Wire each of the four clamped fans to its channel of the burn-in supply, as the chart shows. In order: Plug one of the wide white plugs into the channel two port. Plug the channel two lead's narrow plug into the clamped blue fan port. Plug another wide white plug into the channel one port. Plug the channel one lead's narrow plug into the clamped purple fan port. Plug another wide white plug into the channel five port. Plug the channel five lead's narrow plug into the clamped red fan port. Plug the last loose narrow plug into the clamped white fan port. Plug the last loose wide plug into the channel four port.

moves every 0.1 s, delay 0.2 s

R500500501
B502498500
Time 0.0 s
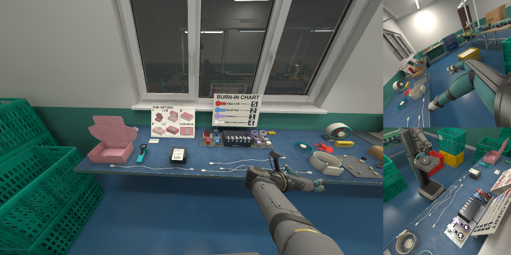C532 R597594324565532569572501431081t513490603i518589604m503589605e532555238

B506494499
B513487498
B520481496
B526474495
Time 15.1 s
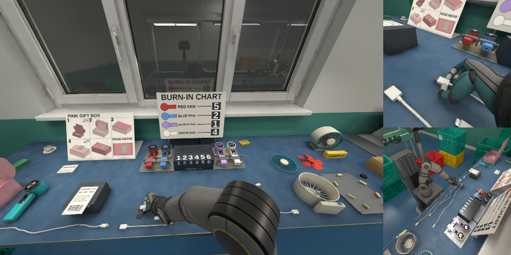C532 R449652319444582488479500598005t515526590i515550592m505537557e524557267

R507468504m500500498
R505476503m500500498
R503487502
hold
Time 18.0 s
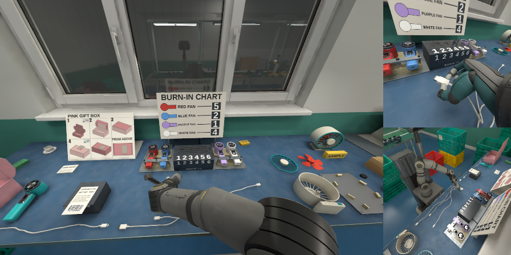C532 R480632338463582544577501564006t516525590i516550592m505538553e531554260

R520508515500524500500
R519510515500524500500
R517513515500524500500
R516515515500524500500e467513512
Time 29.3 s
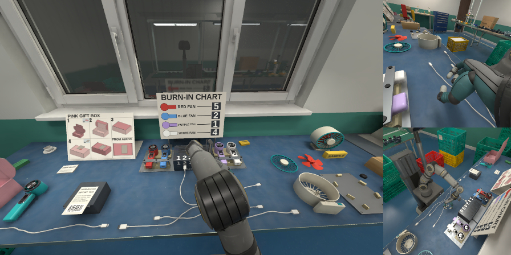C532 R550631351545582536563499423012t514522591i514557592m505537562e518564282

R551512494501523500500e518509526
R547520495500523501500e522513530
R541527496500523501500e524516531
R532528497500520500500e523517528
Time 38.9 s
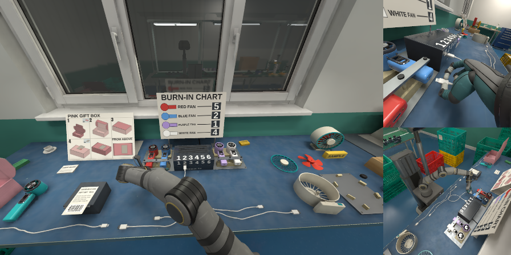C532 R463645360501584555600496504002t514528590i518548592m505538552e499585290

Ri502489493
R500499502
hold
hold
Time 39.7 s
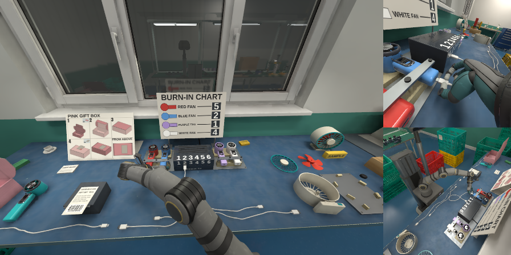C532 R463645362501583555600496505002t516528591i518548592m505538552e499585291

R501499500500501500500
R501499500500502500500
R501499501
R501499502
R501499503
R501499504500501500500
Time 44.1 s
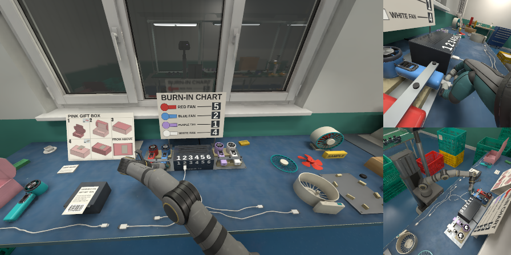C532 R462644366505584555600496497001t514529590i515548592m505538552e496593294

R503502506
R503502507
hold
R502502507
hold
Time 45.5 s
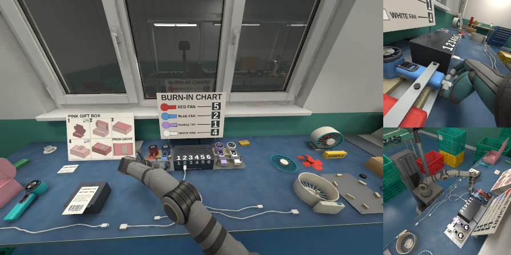C532 R461643373505583555600496497001t513529590i515548593m505538552e494592300

hold
hold
hold
Rt502512493i502488492
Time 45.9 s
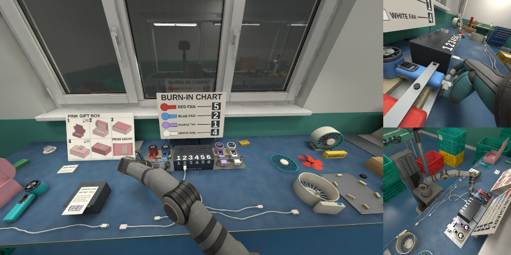C532 R462644366505583555600496497002t513529590i516548593m505538552e496593294

Rt500500499i500499500
Rt500499500i500501500
Rt500498500i499502500
Rt500498500i499503500
Rt500497500i499503500
Rt500492500i499508499m500499504
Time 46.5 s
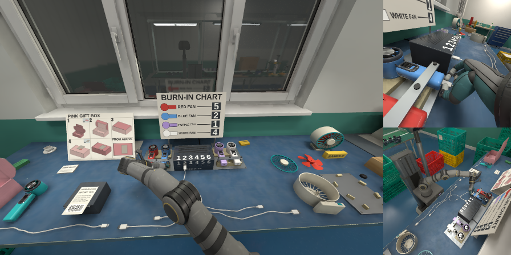C532 R462644367505583555600496497004t513527590i516550593m505538552e496593294

Rm500498506
Rt501497500m500499507
Ri500501500m500500505
R501496499m500501504
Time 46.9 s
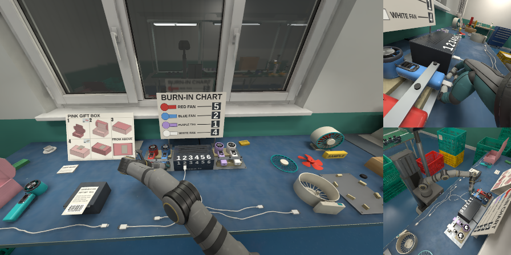C532 R463644367505584555600496497014t513520590i515557592m505536557e496593294

R501490498
R501480492
R502469482m500500501
R502467476
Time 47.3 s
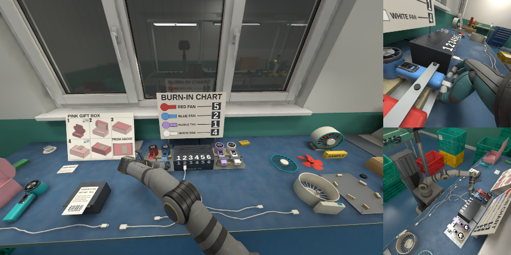C532 R463642366505583555600496497013t514521590i515557592m505537562e496591293

R502473477
R502484484
R501492492
hold
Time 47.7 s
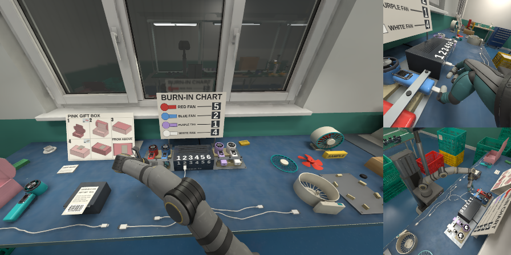C532 R463633359505583555600496497013t514521590i515557592m505537562e499583289

hold
hold
hold
hold
hold
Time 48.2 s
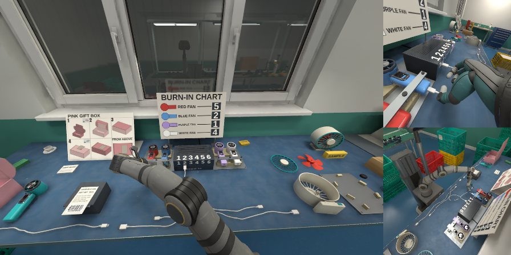C532 R463632358505584555600496497013t514521590i514557592m505537562e499582289

Rt500500501i499501501
Rt500495508i498507508
Rt501484514i498519513
Rt502476512i499525510
Rt499474505i501521503
Rt498483500i501513499
hold
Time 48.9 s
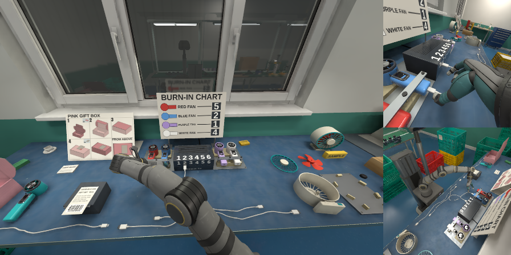C532 R463632358505584555600496497049t515498604i512583605m505537562e499582289

hold
hold
R500499494499496500500t500510501i500495501
R498499488499491499500t500516501i500489501
R496498479498484499500t500515501i500489501
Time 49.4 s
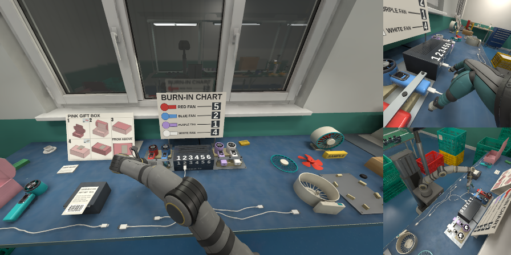C532 R463632358505584555600496497060t513490603i513589604m505537562e500582289

R494498473497480498500t500512500i500488500e515471478
R494498469496477498500t500513500i500487500
R493498468496476498500t500513500i500487500
R493498468496476498500t500510500i500487500
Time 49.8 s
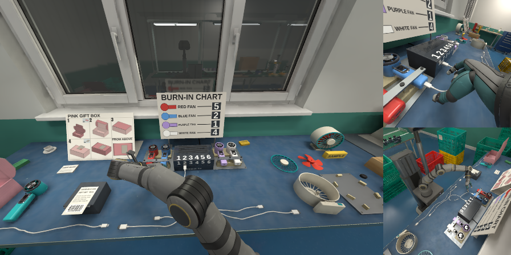C532 R461631351497585553599494515035t513508605i513574605m505537562e504573282

R493498469497476498500t500502500i500496500
R493499469497476498500t501515496i502484497m500500498
R493499469496476497500t500501500i500497500m500499500
R493499469496476497500t501509498i501490498m500500499
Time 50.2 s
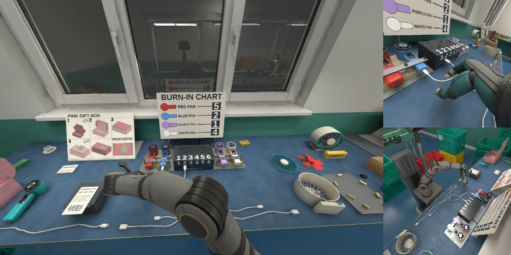C532 R458631340485587547590493542018t513519605i513561605m505537562e511565275

R492499469496476497500t501519493i502481493m500500498
R492499469496475498500t499496501i499504501m500500501
R492499469496475498500
R493500469496476498500m500500502
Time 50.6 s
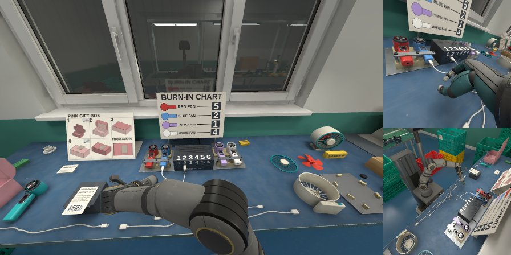C532 R455631329476589538575492566000t514534601i515544601m505537560e517560270

R493501470496476498500t500494501
R493503470496476498500
R493505470496476498500
R492508471496476498500
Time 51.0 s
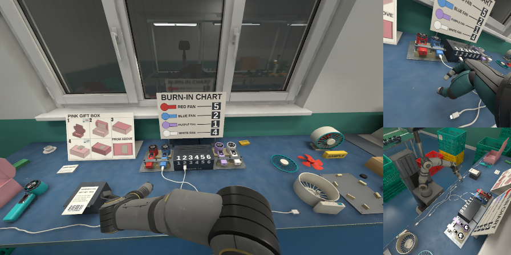C532 R452631318469591526553494585014t512521604i513558605m505536562e524556264

R493512472496476498500
R493517475496476498500
R494520478497476498500
R495519483497479498500
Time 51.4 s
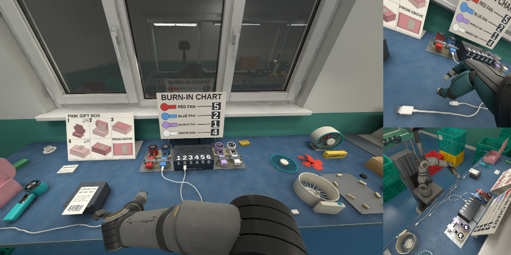C532 R449634308465593513527497596014t513520604i513558605m505536563e528555260

R497515487497484499500
R498510492498489499500
R499506495499493500500
R500503498
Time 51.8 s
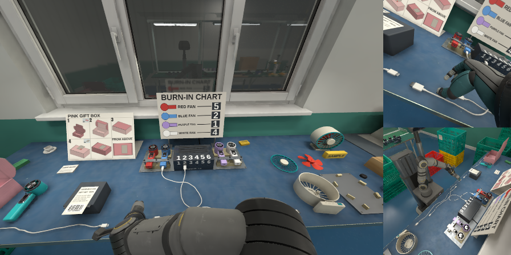C532 R447641302466594502504499600014t513520604i513558605m505536563e529555260

R500502499499498500500
hold
hold
hold
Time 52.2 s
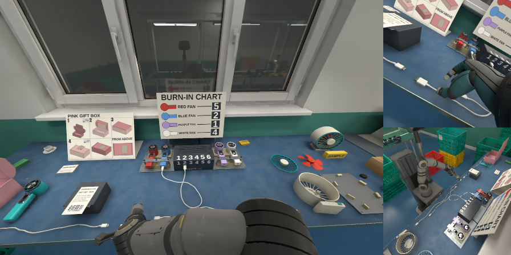C532 R447642301466594500499500600014t513520604i513558605m505536563e529555260

hold
hold
R493503501500499500500
R484507501500498500500
R475514501500497500500
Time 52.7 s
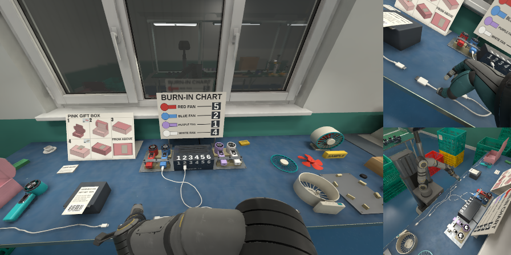C532 R446642301466594499499500600014t513520604i513558605m505536563e528555260

R472518500
R478519500500498501500
R486517500
R494513501
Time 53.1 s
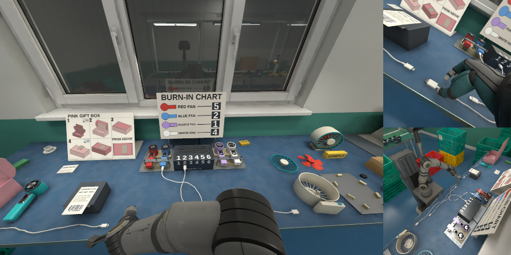C532 R438648300467594498496500600014t513520604i513558605m505536563e520558266

R498510501
R500507501
R500504500
hold
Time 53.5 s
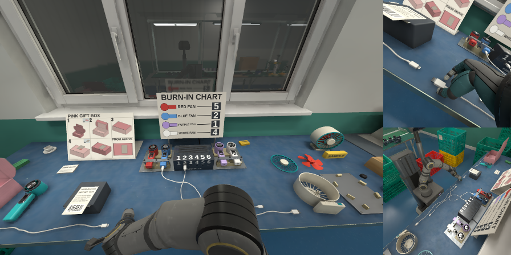C532 R436652301466594498496500600014t513520604i513558605m505536563e517560268

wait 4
Rt500505500i500495500
hold
Ri500495500
Rt500505500i500495500
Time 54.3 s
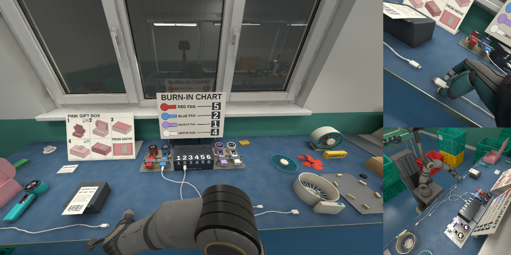C532 R436652300466594498496500600012t513522604i513556605m505536563e516560268

Rt500505500i500495500
Rt500505500i501494500
Rt500503500i501497500
Rt500506498i501495498m500500499
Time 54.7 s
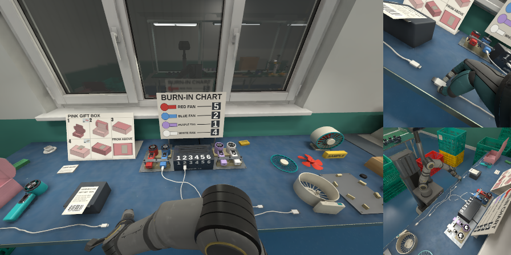C532 R436652300466594498496500600007t513524605i513551606m505536563e516560268

Rt500511496i501491496m500500498
Rt501518494i502485494m500500497
Rt502522492i503482492
R501498501m500500497
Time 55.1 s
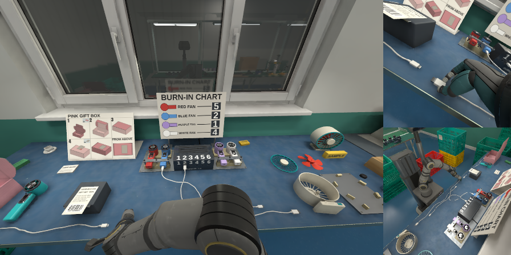C532 R436652300466594498496500600005t513525605i513549605m505536561e516560268

R501495501i503482492
R502487502m500500497
R504479503t502514496i500487495
R506470505t503509498i498492497m500500497
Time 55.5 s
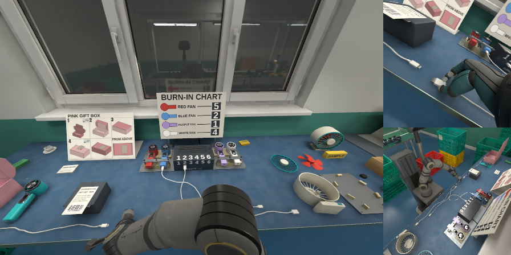C532 R436651300466594498496500600003t512527604i516549605m505537558e517559268

R507465505
R506468505t504510497m500500498
R505476503m500501498
R503487502
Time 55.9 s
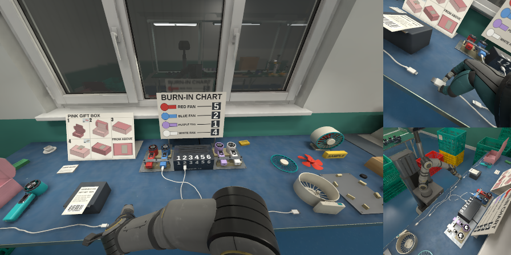C532 R437642302466594498496500600005t513526605i513550605m505537555e523557264

hold
Rt499509497
hold
hold
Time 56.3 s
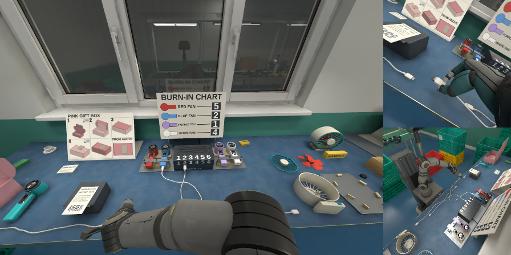C532 R438637302466594498496500600005t515526604i513550605m505538553e525556263

R505497504500504500500
R510495508500509500500
R517493513500515500500
R522492516500519500500
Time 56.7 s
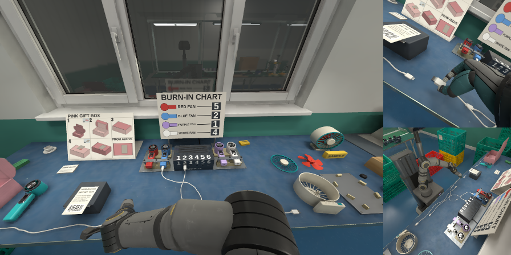C532 R439637303466594499498500600005t513526604i513550605m505538553e525556263

R525491518500522500500
R527491519500523500500
R527492519500524500500
R527494519500524500500
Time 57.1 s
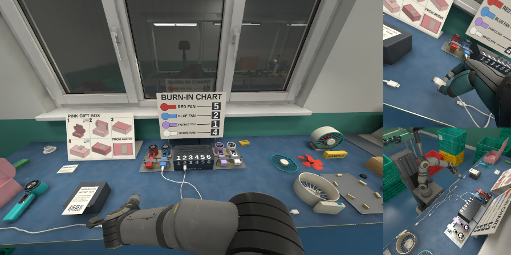C532 R446635308466594506519500598005t513526604i513550605m505538553e527555262

R527495519500524499500
R527496519500523499500
R527497519500523499500
R527498518500523500500
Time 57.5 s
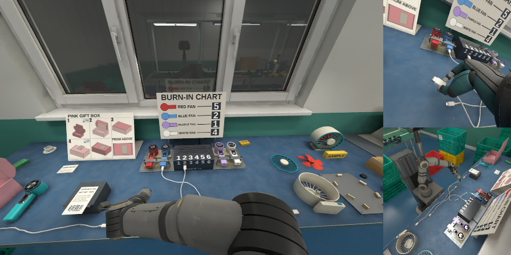C532 R454633315469594515545500589005t513526604i513550605m505538553e527555263

R527499518500524500500
R527499519500524500500
R527500519500523500500
R527500519500523500500
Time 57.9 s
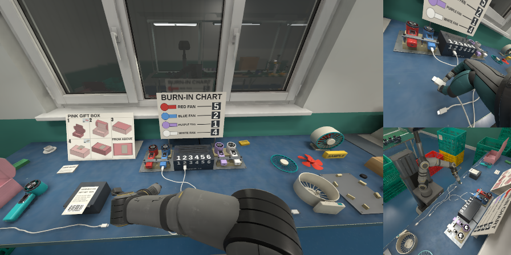C532 R463632321475594523568500574005t513526604i513550605m505538553e526556264

R527502519500523499500
R526503520500524499500
R525504520500523500500
R525506521500523500500
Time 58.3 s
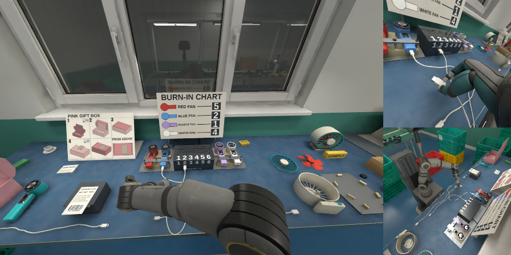C532 R472632327482594529585500553005t513526604i513550605m505538553e524557268

R524509521500523500500
R523510521500523500500
R518510518500520500500e489508514
R515508514500516500500
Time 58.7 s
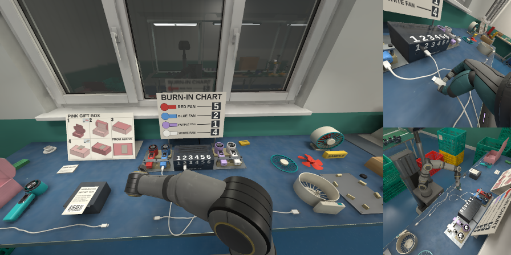C532 R481635334490594532596500528005t513526604i513550605m505538553e522559273

R510505510501510499500
R507503506501506500500
R504502504500503500500
hold
